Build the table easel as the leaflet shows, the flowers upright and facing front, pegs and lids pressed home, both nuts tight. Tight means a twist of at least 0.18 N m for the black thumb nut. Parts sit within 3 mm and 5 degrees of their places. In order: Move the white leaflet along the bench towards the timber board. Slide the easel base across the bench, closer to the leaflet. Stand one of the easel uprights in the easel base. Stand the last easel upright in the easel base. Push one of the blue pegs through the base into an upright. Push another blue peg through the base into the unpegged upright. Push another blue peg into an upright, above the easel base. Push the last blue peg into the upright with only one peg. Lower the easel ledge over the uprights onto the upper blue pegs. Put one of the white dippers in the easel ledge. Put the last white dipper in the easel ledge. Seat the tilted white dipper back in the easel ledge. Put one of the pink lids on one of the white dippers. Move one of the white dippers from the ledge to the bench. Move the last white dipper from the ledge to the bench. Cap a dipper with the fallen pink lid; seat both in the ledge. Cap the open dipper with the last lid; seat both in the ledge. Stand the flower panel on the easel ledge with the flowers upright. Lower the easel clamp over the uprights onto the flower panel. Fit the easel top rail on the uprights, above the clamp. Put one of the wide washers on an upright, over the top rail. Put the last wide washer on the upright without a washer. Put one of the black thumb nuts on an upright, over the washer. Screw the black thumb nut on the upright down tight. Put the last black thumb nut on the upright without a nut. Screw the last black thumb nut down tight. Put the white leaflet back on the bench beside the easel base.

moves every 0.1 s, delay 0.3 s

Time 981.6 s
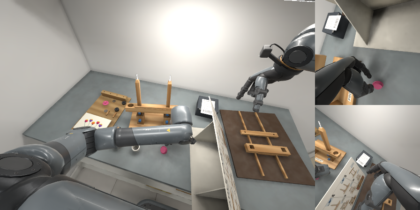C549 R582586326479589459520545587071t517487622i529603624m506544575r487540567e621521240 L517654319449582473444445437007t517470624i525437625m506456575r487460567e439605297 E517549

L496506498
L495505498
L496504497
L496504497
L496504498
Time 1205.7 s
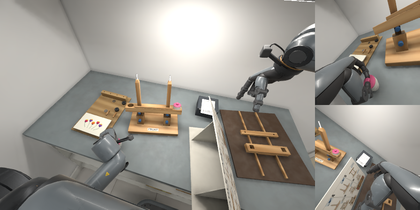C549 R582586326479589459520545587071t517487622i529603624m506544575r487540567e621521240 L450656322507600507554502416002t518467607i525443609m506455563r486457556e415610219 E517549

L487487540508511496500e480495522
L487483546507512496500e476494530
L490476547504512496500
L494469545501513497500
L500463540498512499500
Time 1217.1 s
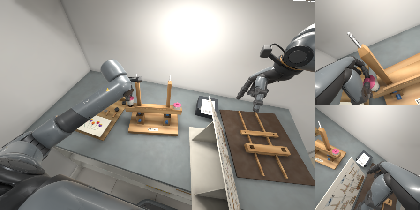C549 R582586326479589459520545587071t517487622i529603624m506544575r487540567e621521240 L466623365505598483511483402002t517467607i525443609m506455563r486457556e406596286 E517549

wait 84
L500501499
L500502499
L500505499
L500507498
L500507498500501501500
L501507498
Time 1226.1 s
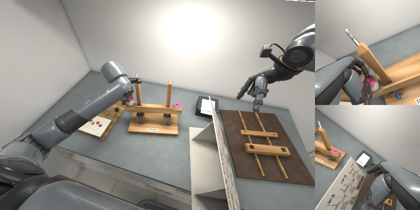C549 R582586326479589459520545587071t517487622i529603624m506544575r487540567e621521240 L466624365505598483511483402002t517467607i525443609m506455563r486457556e405596285 E517549

L500508498
L500507498
L500505498
L500503499500500501500
hold
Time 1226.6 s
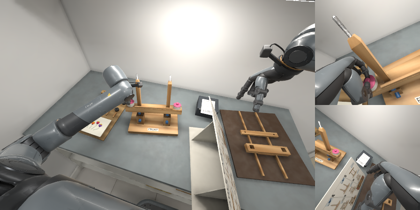C549 R582586326479589459520545587071t517487622i529603624m506544575r487540567e621521240 L466628364504599483510483402002t517467607i525443609m506455563r486457556e405597284 E517549

L500500500500500500500
hold
hold
hold
hold
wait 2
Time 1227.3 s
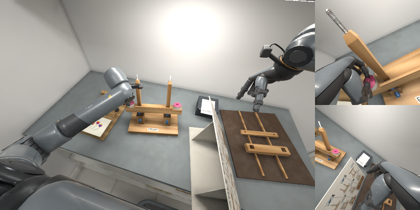C549 R582586326479589459520545587071t517487622i529603624m506544575r487540567e621521240 L466630364503599483510483402002t517467607i525443609m506455563r486457556e405597283 E517549

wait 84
Li499505498
Lt502496498i500504498
Lm500500501r500500501
Lt501497499i500503498m500501502r500500502
Lt501498499m500501503r500501503
Lm500501503r500501503
Li500503499m500500503
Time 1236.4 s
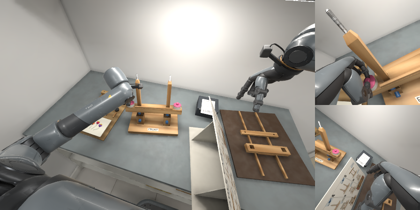C549 R582586326479589459520545587071t517487622i529603624m506544575r487540567e621521240 L466630364503599483510483402002t517467607i525443609m506455563r486457557e405597283 E517549

Lm500500503r500501502
hold
Lr500500502
Lm500500501
Lr500500501
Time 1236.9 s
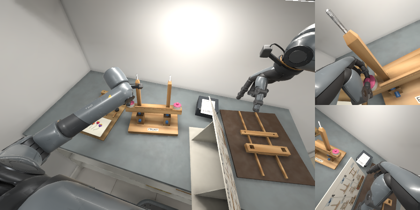C549 R582586326479589459520545587071t517487622i529603624m506544575r487540567e621521240 L466630364503599483510483402002t517468607i525443609m506456568r487459560e405597283 E517549

hold
Lt501498500m500500501
Li500502499
hold
Lt500499500i500501500
Lt500500499i500499500m500500499
Lt500501500
Lt500502500i500498500
Lt500503500i500498500
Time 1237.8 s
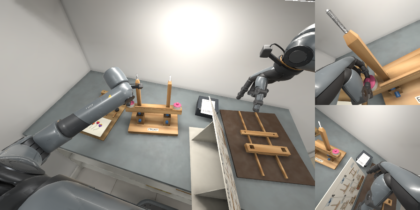C549 R582586326479589459520545587071t517487622i529603624m506544575r487540567e621521240 L466630364503599483510483402002t517468608i525443610m506456570r487459562e405597283 E517549

Lt500504500i500496500
Lt500505500i501493499m500500503r500500502
Lt500502500m500500504r500501503
Lt500501500m500500504r500501503
Li500499500r500500502
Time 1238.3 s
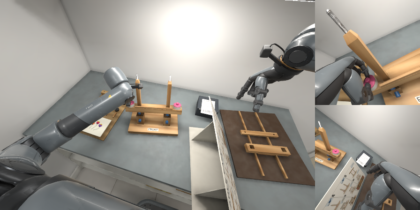C549 R582586326479589459520545587071t517487622i529603624m506544575r487540567e621521240 L466630364503599483510483402008t517472607i525439610m506456570r487459562e405597283 E517549

hold
Lm500500501r500500501
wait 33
L500499500
L500497500
L500493501
L500490501
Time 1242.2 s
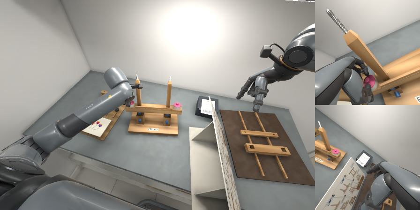C549 R582586326479589459520545587071t517487622i529603624m506544575r487540567e621521240 L466630364503599483510483402012t517474607i526434609m506456575r487460567e405597283 E517549

L500487502
L499487502
L499490502
L500493501
hold
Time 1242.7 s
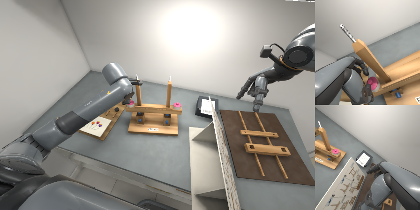C549 R582586326479589459520545587071t517487622i529603624m506544575r487540567e621521240 L466625364503599483510483402012t517474607i526434609m506456575r487460567e405596285 E517549

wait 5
L500499500
hold
hold
hold
hold
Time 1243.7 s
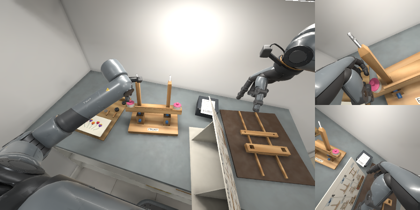C549 R582586326479589459520545587071t517487622i529603624m506544575r487540567e621521240 L466622365503599483510483402012t517474607i526434609m506456575r487460567e406596286 E517549

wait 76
Rm500500504r500500501
Ri500502499m500505521r500499513
Rm500527542r500508537
Ri500503499m500552543r497544552
Rm500552526r495561540
Rm500537507r496551516
Rm500518499r498527501
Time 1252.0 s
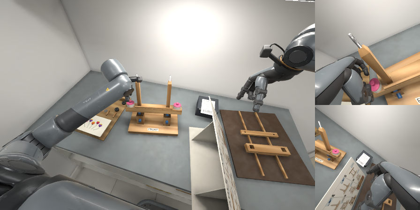C549 R582586326479589459520545587076t517487622i529602625m506557609r487541594e621521240 L466622365503599483510483402012t517474607i526434609m506456575r487460567e406596286 E517549

Rm500508499r499513498
hold
hold
hold
hold
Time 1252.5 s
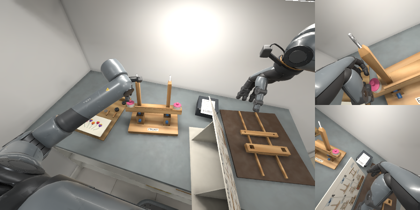C549 R582586326479589459520545587096t517487622i529606623m506606624r482604622e621521240 L466622365503599483510483402012t517474607i526434609m506456575r487460567e406596286 E517549

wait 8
Lt500503504i500494503m500499503
Lt499518513i502478507m500491519r500500510
Lt499540513i504456505m500461538r499481537
Lt500555497i505450496m500431533r495439546
Lt501545487i504460490m500423511r493420528
Lt501525485i502478491r494429500
hold
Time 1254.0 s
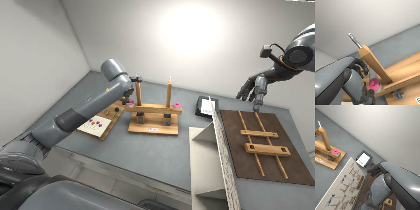C549 R582586326479589459520545587096t517487622i529606623m506607624r482606621e621521240 L466622365503599483510483402046t516492621i528411617m506446597r487459581e406596286 E517549

Lr498485492
Li500500499
hold
hold
hold
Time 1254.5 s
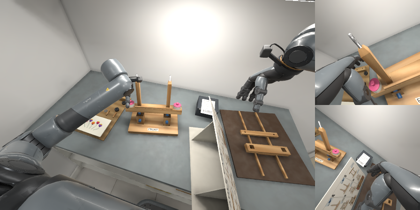C549 R582586326479589459520545587096t517487622i529606623m506607624r482606621e621521240 L466622365503599483510483402096t517537607i532370607m506370608r480371605e406596286 E517549

L495503499500501500500t500496503i499505505m500505505r501505504
L488506498501502500500t500493507i499510509m500510509r501510509
L476510496501505499500t500492507i500502502m500501501r501505505
L465514494502507499500t500494503i500504502m500503501r501505505
L457518493503509499500t500498502i499504503m500505503r500503502
L452522493503510499500t500498502i500501501m500501501r500504503
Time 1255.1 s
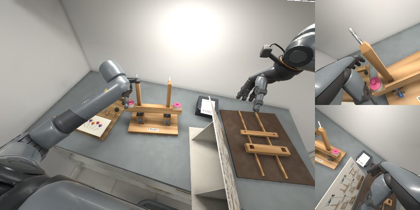C549 R582586325479589459520545587096t517487622i529606623m506607624r482606621e621521240 L464623364503599484509483402096t517533610i531375611m506374612r480374608e404596284 E517549

L450523492503510499500t500498502i500501501m500501500r500502501
L450523492504510499500t500498501i500502502m500502502
L451523492504509499500t500500499i500502501m500502501
L451524492504509500500t500502499i500502501m500501501
L451525492505509500500t500501500i500501501e490488476
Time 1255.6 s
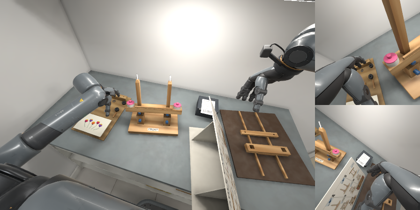C549 R582586326479589459520545587096t517487622i529606623m506607624r482606621e621521240 L440634361503599488491488401096t517527615i531378613m506377614r481380613e391592265 E517549

L452525493506508500500t500497502i500503502m500501501
L456522493505507501500t499500500i500501501
L463519494504506501500t500500499i500501500m500500501
L474514496504504501500t500497501i500502501m500501500
L484508497503503501500t501500500i500500501
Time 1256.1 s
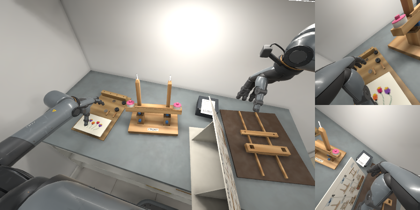C549 R582586326479589459520545587096t517487622i529606623m506607624r482606621e621521240 L413647358503600497474498403096t517527616i530381616m506379615r481380613e385586250 E517549

L493503498t500501500i500499500m500501501
hold
Li500499499
hold
hold
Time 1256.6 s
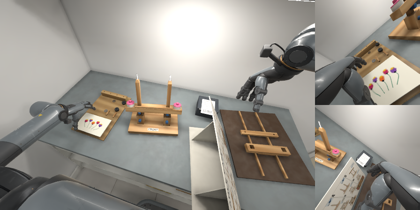C549 R582586326479589459520545587096t517487622i529606623m506607624r482606621e621521240 L401654356502600503467503406096t517526616i530382617m506380616r481380613e384583246 E517549

hold
hold
L501501499
hold
L501500500
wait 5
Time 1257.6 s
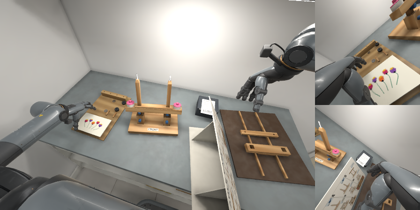C549 R582586326479589459520545587096t517487622i529606623m506607624r482606621e621521240 L401654356501600503467503406096t517526616i530381616m506380617r481380613e384584246 E517549

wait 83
L499502499
L499506499
L499511499
L499514500
L499515500
L499515500
L499513500
L500511500
